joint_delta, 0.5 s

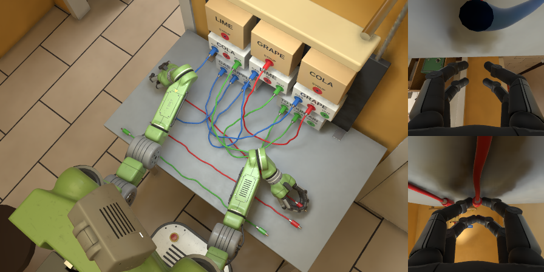R joints -13 -3 59 38 -4 -136 58, 511 -298 31, -7 -83 -56, 100 -8 0, 11, tips 19 -11 145, 18 16 146, -18 4 142, -18 -5 142. L joints 10 18 51 34 -7 -109 15, 620 459 93, 6 69 -72, -100 9 0, 28, tips 18 22 147, 18 -22 146, -18 -22 147, -18 22 147. Torso joints 615. Base. Camera 131 -306 1571, 24 28 -93, 60 -79 -9

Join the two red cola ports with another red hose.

R479675415407481531473489t500516493i500472487m500483491r500517491 L500499501501500500500500i500499500m500500500r500500500 B500500500
